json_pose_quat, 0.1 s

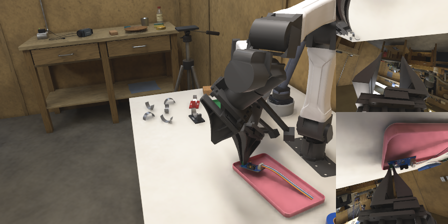R 276 307 30, 50 49 -72, -56 81 16, 6. L 377 402 184, 54 -48 -69, 61 79 -6, 51. Camera 564 950 517, -12 -90 -43, -98 17 -8
{"right": {"position": [0.276, 0.307, 0.030], "rotation": [0.330, -0.248, 0.893, 0.181], "gripper": 0.006}, "left": {"position": [0.377, 0.402, 0.184], "rotation": [0.360, 0.287, 0.874, -0.155], "gripper": 0.051}}

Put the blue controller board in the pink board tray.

{"right": {"position": [0.273, 0.310, 0.027], "rotation": [0.330, -0.248, 0.893, 0.182], "gripper": 0.000}, "left": {"rotation": [0.361, 0.287, 0.874, -0.155]}}
